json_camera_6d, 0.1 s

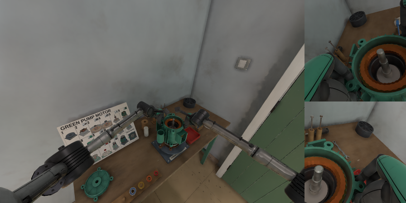R 199 152 697, -20 73 65, 41 -54 74, 0, tips 9 42 123, 17 53 125, 6 45 63, -10 43 56, -22 42 50. L 60 138 715, 22 83 51, -39 55 -74, 0, tips 10 -39 123, 17 -52 123, 6 -45 63, -10 -43 56, -22 -42 51. Base. Camera 732, 0 -83 -56
{"right": {"position": [0.199, 0.152, 0.697], "rotation": [-0.890, -0.416, 0.188, 0.408, -0.541, 0.735], "gripper": 0.000, "thumb": [0.009, 0.042, 0.123], "index": [0.017, 0.053, 0.125], "middle": [0.006, 0.045, 0.063], "ring": [-0.010, 0.043, 0.056], "little": [-0.022, 0.042, 0.050]}, "left": {"position": [0.060, 0.138, 0.715], "rotation": [0.896, 0.038, -0.442, -0.388, 0.550, -0.740], "gripper": 0.000, "thumb": [0.010, -0.039, 0.123], "index": [0.017, -0.052, 0.123], "middle": [0.006, -0.045, 0.063], "ring": [-0.010, -0.043, 0.056], "little": [-0.022, -0.042, 0.051]}, "base": [0.000, 0.000, 0.000]}

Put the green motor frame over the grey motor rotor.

{"right": {"position": [0.191, 0.145, 0.691], "rotation": [-0.893, -0.416, 0.170, 0.398, -0.554, 0.731], "gripper": 0.000, "thumb": [0.019, 0.069, 0.110], "index": [0.022, 0.026, 0.111], "middle": [0.006, 0.045, 0.063], "ring": [-0.010, 0.043, 0.056], "little": [-0.022, 0.042, 0.050]}, "left": {"position": [0.068, 0.131, 0.707], "rotation": [0.890, 0.039, -0.454, -0.395, 0.566, -0.724], "gripper": 0.000, "thumb": [0.019, -0.066, 0.110], "index": [0.022, -0.028, 0.111], "middle": [0.006, -0.045, 0.063], "ring": [-0.011, -0.043, 0.056], "little": [-0.021, -0.042, 0.051]}, "base": [0.000, 0.000, 0.000]}
